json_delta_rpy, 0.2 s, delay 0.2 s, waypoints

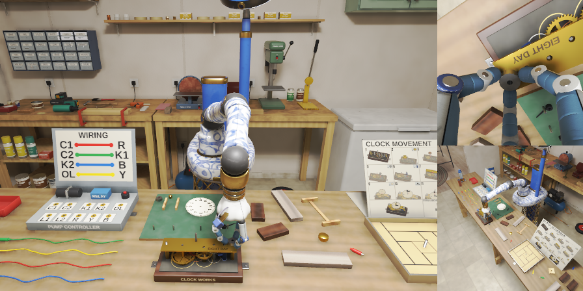R 678 89 100, 1 -1 -100, -84 -55 0, 23, tips 0 -21 146, 18 10 146, -16 9 146. Base. Camera 1315 72 651, -93 -3 -38, -3 100 0

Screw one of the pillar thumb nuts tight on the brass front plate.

{"arm": {"position": {"x": 1.3, "y": -2.4, "z": 0.1}, "rotation": {"roll": 0.0, "pitch": 0.1, "yaw": 45.6}, "grip": 0.17, "thumb": {"thumb_x": 0.0, "thumb_y": -0.2, "thumb_z": -0.1}, "index": {"index_x": -0.2, "index_y": -0.3, "index_z": -0.3}, "middle": {"middle_x": -1.6, "middle_y": 1.7, "middle_z": 0.0}}, "base": {"forward": -0.4, "left": 0.5, "turn_left": 0.0}}
